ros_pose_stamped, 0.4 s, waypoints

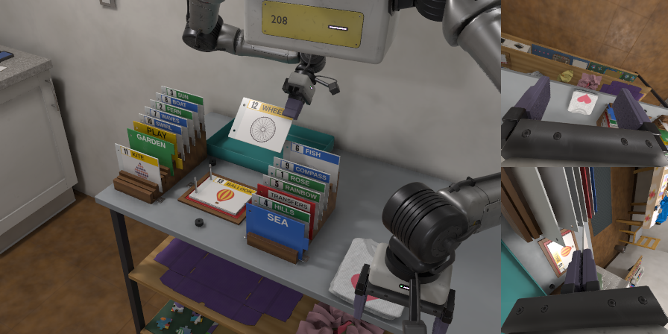R -117 -98 293, 71 -9 -70, 70 -8 71, 2. L 536 289 387, 0 0 -100, 0 -100 0, 94. Base. Camera 1016 275 943, -75 -33 -57, -40 92 0
right_pose: {position: {x: -0.1170, y: -0.0977, z: 0.2927}, orientation: {x: 0.689, y: 0.613, z: 0.256, w: 0.290}}
right_gripper: {position: 0.0021}
left_pose: {position: {x: 0.5358, y: 0.2894, z: 0.3868}, orientation: {x: -1.000, y: 0.000, z: 0.000, w: 0.000}}
left_gripper: {position: 0.0940}
base: {forward: 0.0000, left: 0.0000, turn_left: 0.000}

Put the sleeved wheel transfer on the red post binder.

right_pose: {position: {x: -0.0863, y: -0.1739, z: 0.1662}, orientation: {x: 0.605, y: 0.536, z: 0.390, w: 0.442}}
right_gripper: {position: 0.0001}
left_pose: {position: {x: 0.5358, y: 0.2894, z: 0.3867}, orientation: {x: -1.000, y: 0.000, z: 0.000, w: 0.000}}
base: {forward: 0.0000, left: 0.0001, turn_left: 0.000}
